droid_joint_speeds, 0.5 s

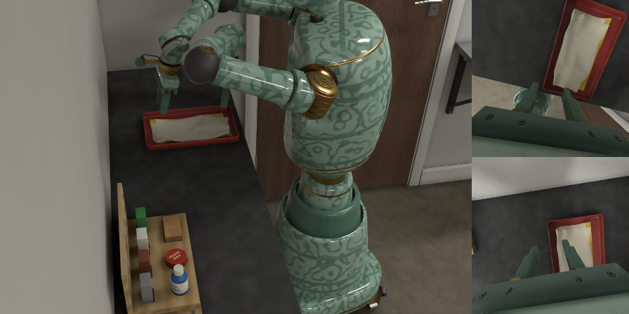R joints 113 -5 -100 72 -112 90 -152, 529 100 1006, 22 8 -97, 38 -93 1, 46. L joints 122 19 -102 126 128 -94 151, 351 45 1006, 11 4 -99, 33 -94 0, 46. Torso joints 289. Base. Camera 126 1614 2047, 9 -78 -63, -99 -12 0

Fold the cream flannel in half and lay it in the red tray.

[-0.09, -0.15, -0.27, -0.06, -0.17, 0.01, 0.20, 0.72, -0.38, 0.08, -0.09, 0.13, -0.75, 0.26, 0.06, 0.71, 0.000, 0.000, 0.000, 0.000]
